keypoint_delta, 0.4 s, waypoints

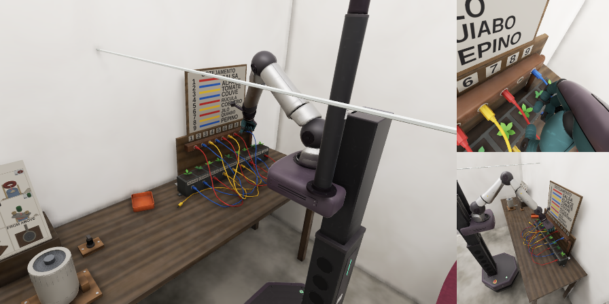R 101 586 1500, -27 96 7, 42 5 90, 10, tips 17 29 106, 18 65 108, 6 43 74, -10 40 66, -22 39 59. Base. Camera 834, 1 43 90, 100 -3 0

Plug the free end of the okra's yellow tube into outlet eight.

R410498377508501481486500478t500500500i500500500m500500500r500500500l500500500 B500500500
